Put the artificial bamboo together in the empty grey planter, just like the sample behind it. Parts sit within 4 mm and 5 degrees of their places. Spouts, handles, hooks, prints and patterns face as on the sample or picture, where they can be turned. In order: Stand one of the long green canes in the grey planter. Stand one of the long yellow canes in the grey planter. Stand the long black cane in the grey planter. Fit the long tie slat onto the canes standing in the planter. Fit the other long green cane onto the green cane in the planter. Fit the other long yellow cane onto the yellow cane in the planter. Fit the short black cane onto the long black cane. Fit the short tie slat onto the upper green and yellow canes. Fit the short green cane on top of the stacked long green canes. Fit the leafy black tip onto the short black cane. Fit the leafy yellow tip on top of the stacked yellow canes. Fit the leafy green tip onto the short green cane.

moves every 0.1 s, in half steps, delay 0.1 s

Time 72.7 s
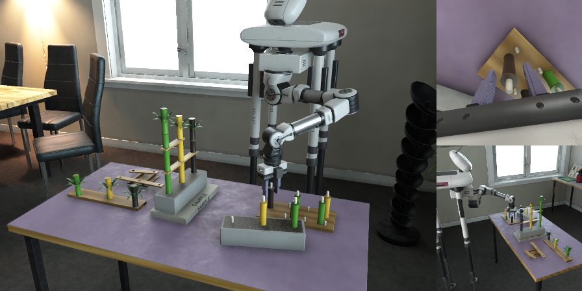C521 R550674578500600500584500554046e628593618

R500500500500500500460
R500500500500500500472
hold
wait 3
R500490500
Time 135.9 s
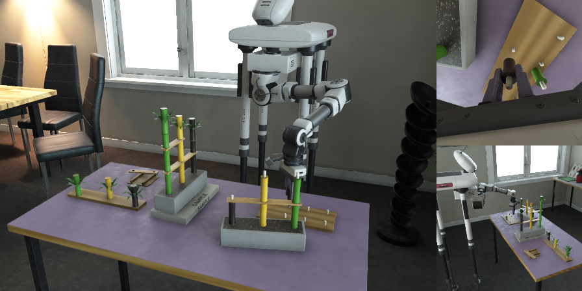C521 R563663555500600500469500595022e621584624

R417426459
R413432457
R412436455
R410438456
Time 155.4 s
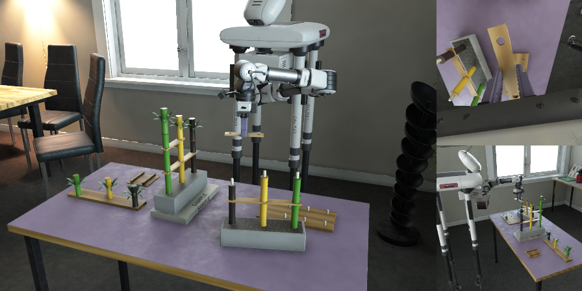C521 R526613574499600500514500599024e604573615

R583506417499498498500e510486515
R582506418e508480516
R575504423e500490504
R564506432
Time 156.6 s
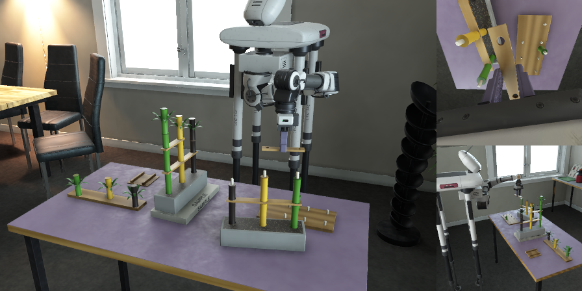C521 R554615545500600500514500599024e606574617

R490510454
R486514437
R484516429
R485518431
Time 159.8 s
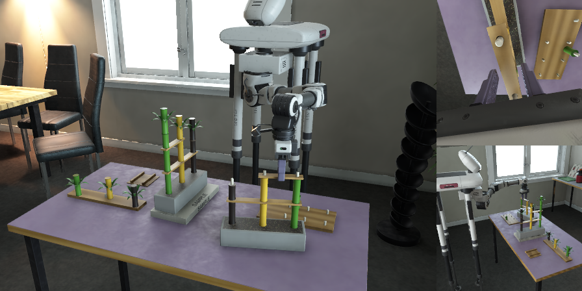C521 R549630524500600500514500599040e592582604

R499488498
R501478502
R505466513
R515466529
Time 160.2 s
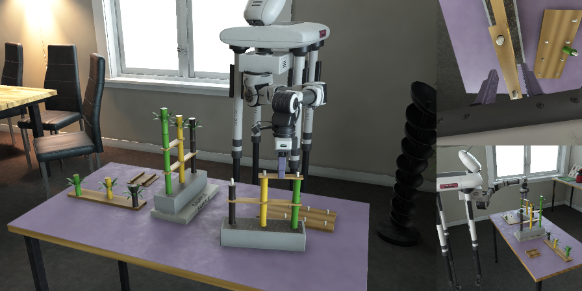C521 R549627525500600500514500599040e592581604

R526476552
R536494571
R544512586
R546524591501500502506
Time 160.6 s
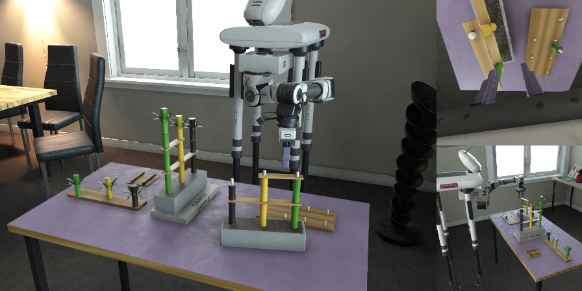C521 R555624536500600499514501599040e601578611

R547532593
R547536593
R545544589502500499500
R544552586
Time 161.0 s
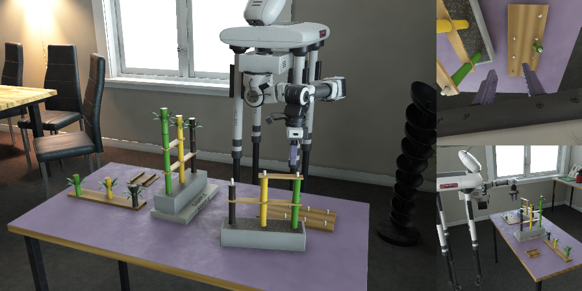C521 R565630555500600499514501599046e617581626

R539564577
R533574569
R526586556
R523594545
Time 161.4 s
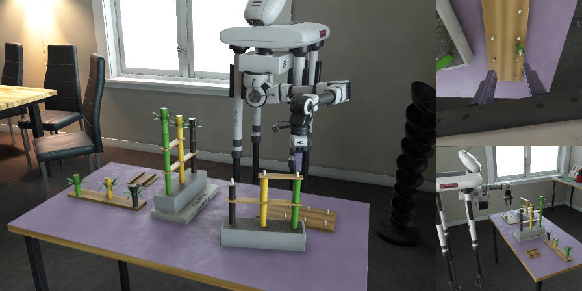C521 R573644571500600499514501599046e627587641

R515590529
R508578516
R504556507
R501536502e502524499
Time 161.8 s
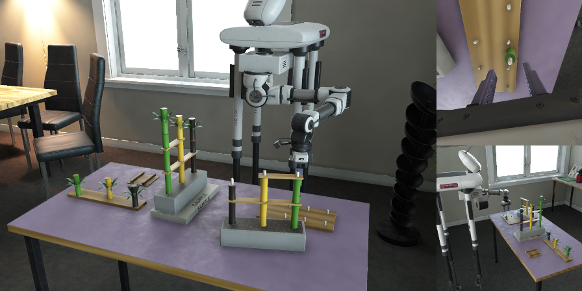C521 R575662576500600500514500599046e631595648

R500516500
hold
hold
R500500500
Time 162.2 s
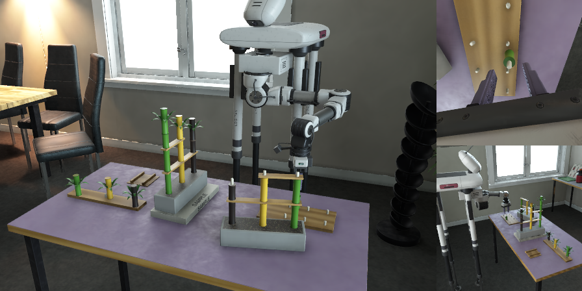C521 R575665576500600500514500599046e631598648

R500502500
R500510500
R499520498
R501536497
R502550499
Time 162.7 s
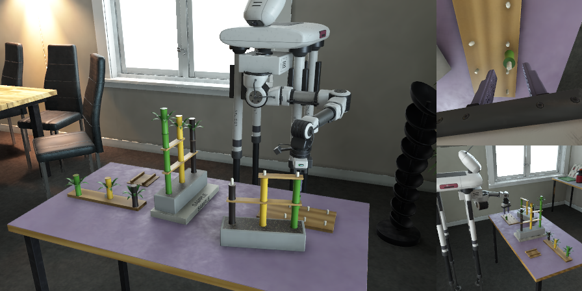C521 R575667576500600500514500599046e631599648

R503554501
R500550500
R500536500
R500522500
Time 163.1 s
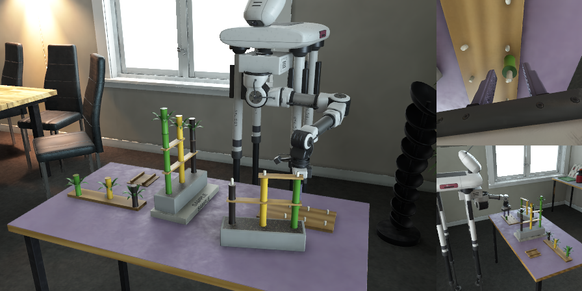C521 R576677576500600500514500599046e630604647

R500510500
hold
hold
R500500500500500500460
R500500500500500500460
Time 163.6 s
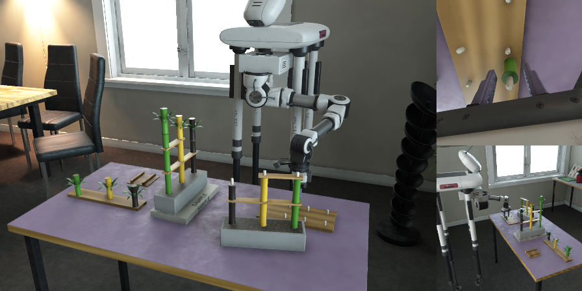C521 R576680576500600500514500599046e630606647

R500500500500500500460
hold
R500500500500500500464
hold
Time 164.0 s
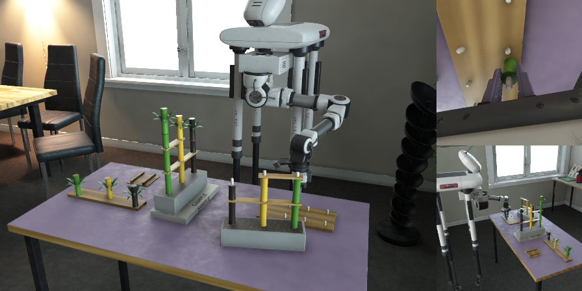C521 R576680576500600500514500599023e630606647

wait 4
R500488500
R500472500
R498446496
R498424487e499468494
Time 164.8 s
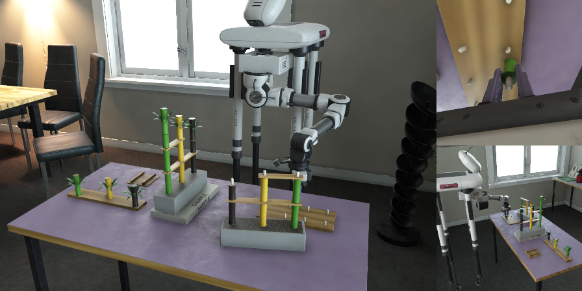C521 R576677576500600500514500599022e630604647

R494408471
R491402455
R487402444
R485404436
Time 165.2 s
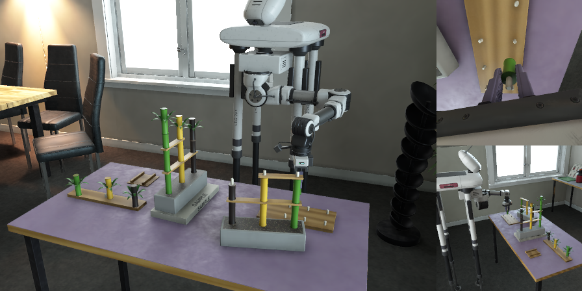C521 R575660571500600500514500599022e629596643

R485408431
R484412429
R483412428
R483412428
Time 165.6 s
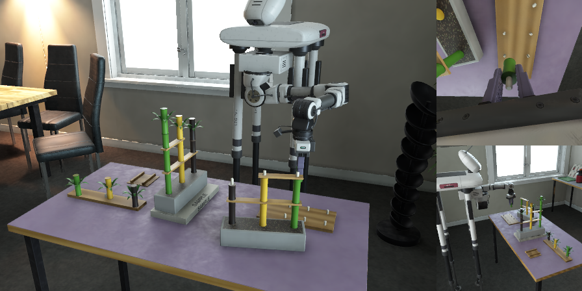C521 R572640557500600500514500599022e622586632

R485414427
R485416427
R484416425
R482420426
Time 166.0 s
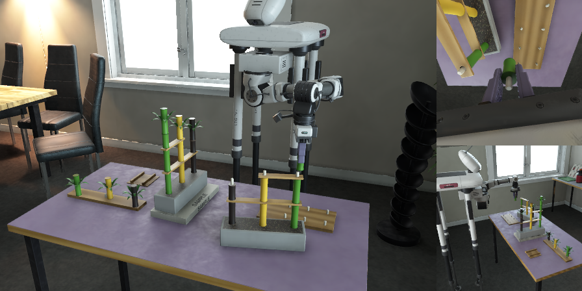C521 R568622541500600500514500599022e611578620

R484434434
R489450443
R493476461
R494496476
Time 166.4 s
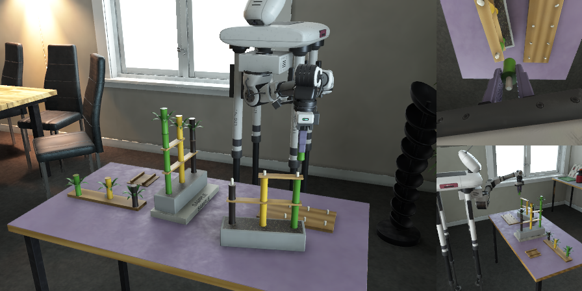C521 R565608528500600500514500599022e596571610

R499506489
hold
hold
R500500500
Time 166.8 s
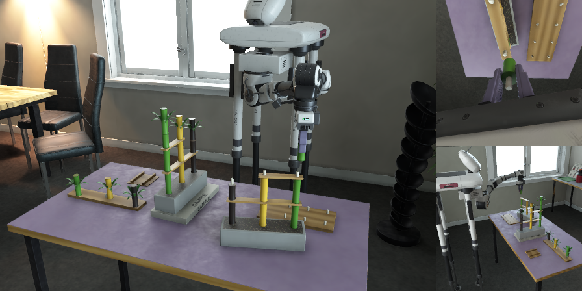C521 R564608524500600500514500599022e593571607

R499500498
R495508496
R490518494498500501500
R488530490
R491538491498500501500
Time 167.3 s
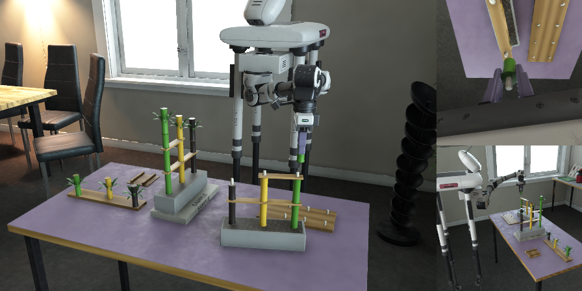C521 R563609524500600499514501599022e593572607

R493538495
R497532499
R500526500
R500526500
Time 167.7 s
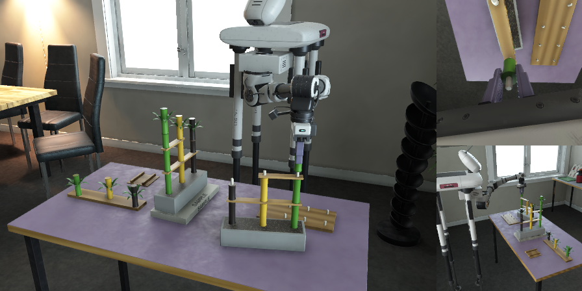C521 R562617522500600499514501599022e594576606

R500526500
R502532499
R501534497
R501530497
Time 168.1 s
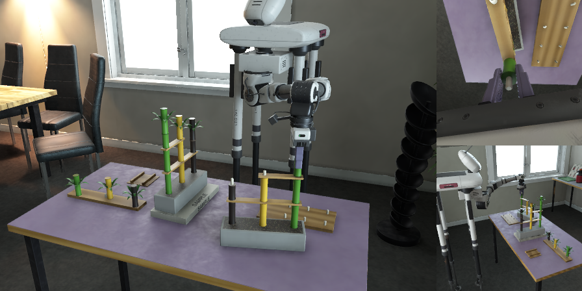C521 R562621522499600498514502599022e595578606

R501530497
hold
hold
R501522497
R501514497
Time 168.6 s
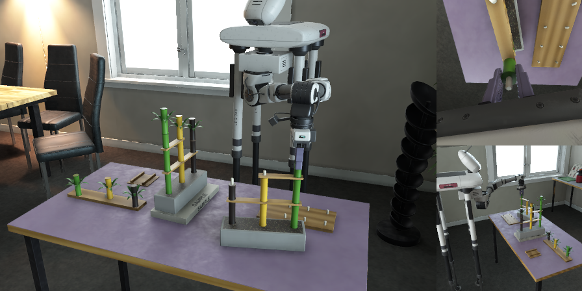C521 R562621522499600498514502599022e595578606

R499508498
R500502500500500500524
R500502500
hold
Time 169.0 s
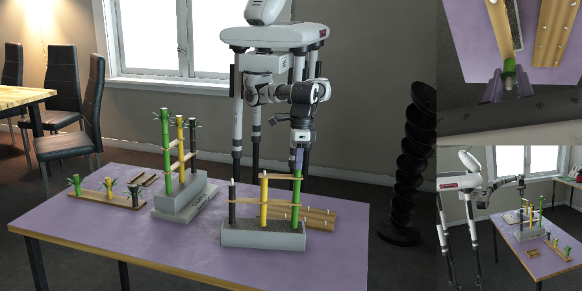C521 R562621522499600498514502599022e595578606

hold
hold
hold
hold
hold
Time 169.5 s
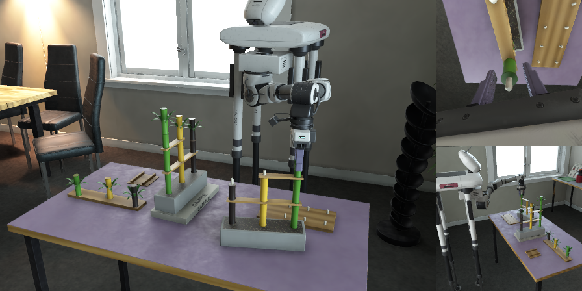C521 R562621522499600498514502599046e595578606

R500488500
R500472500
R500448504502500499500
R505430513504500498500
R511422535
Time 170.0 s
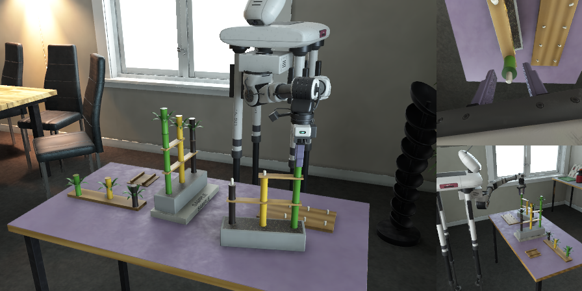C521 R562616523499600499514501599046e594575606

R520426557500500500489
R530440581
R535456595
R538472602
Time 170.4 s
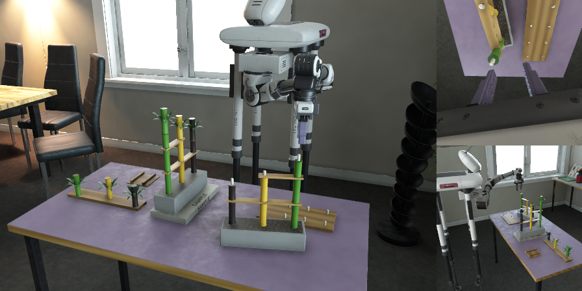C521 R566601533500600499514501599046e600567614

R537480604
R538486606
R538490606
R535492599
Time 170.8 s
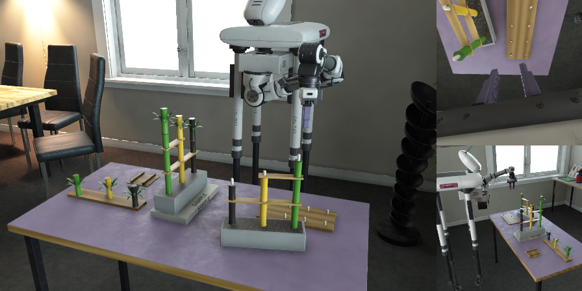C521 R574596555500600498514501599035e615565631

R530492586
R522494561
R513496538
R506500517
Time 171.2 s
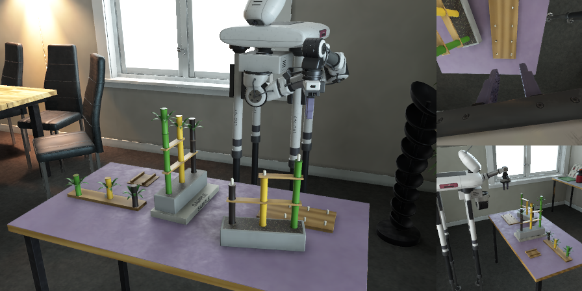C521 R580594572500600499514501599035e624565646

hold
hold
hold
hold
B500497500
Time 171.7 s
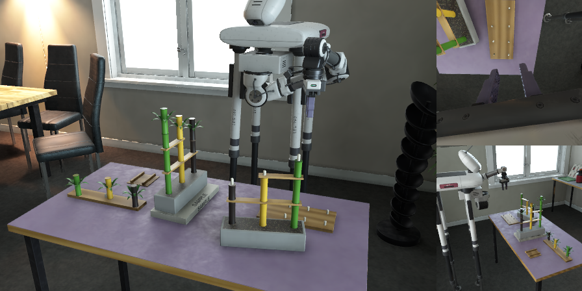C521 R581594574500600499514501599035e625566648

B500494500
B500490500
R498498501 B500487500
B500484500
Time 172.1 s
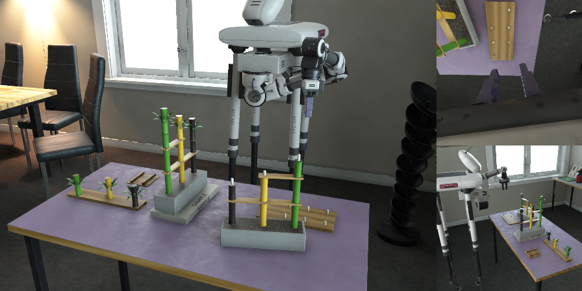C521 R579594575500600499514501599035e623566649

B499481500
B499478500
B499476500
B500473500
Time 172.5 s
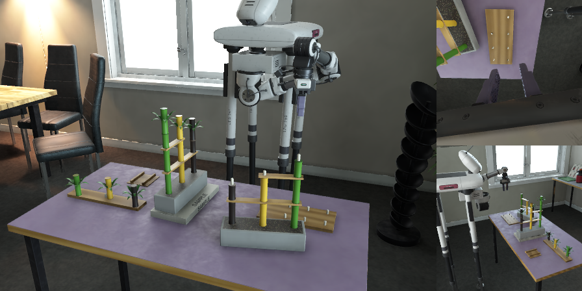C521 R572594579500600499514501599035e616566653

B500470500
B500467500
B499465500
B499463500
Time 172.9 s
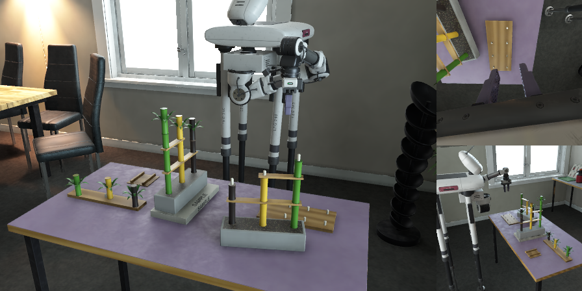C521 R561594584500600499514501599035e605566658

B499461500
B499460500
B499458500
B499456500
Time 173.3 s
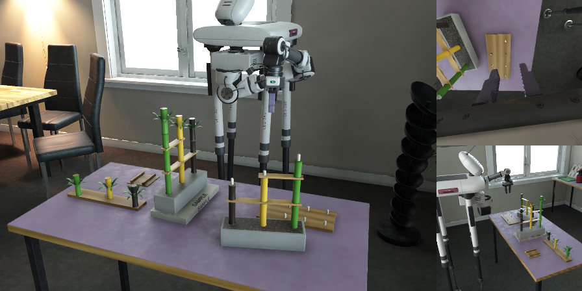C521 R547594592500600499514501599035e591566666

B500455500
B500454500
B499453500
B499453500
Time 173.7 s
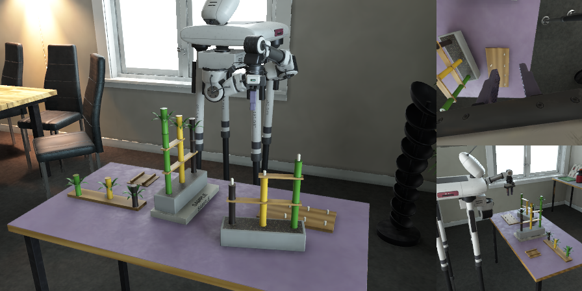C521 R531594601500600499514501599035e574566674

B499453500
B499453500
B499452500
B499453500
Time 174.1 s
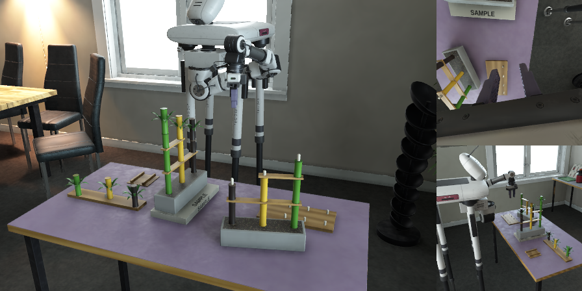C521 R513594610500600499514501599035e557566684

B499454500
B499455500
B499455500
B499456500
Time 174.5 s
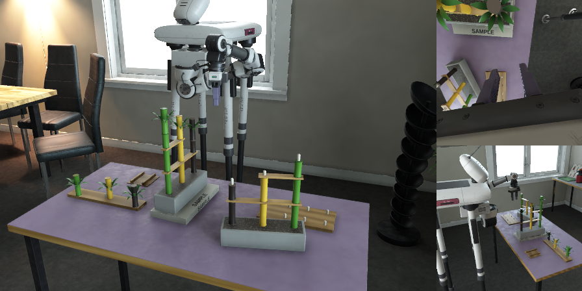C521 R496594619500600499514501599035e540566693

B499458500
B500460500
B500462500
B499464500
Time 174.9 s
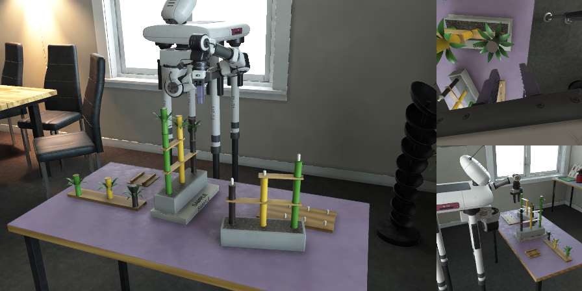C521 R481594627500600499514501599035e524566701

B499466499
B499469499
B500471500
B500474501
